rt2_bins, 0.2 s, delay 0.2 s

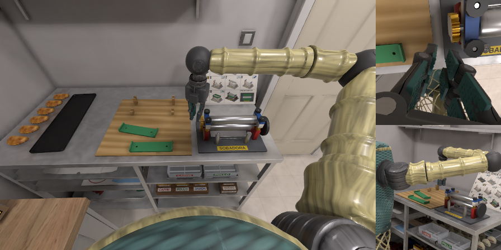R 582 -221 1058, 0 0 -100, -65 -76 0, 16. Base. Head -19 45. Camera 127 -27 1493, 66 -23 -71, -32 -95 0

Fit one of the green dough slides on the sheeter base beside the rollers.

0 133 157 102 129 128 151 218 128 128 128 128 128
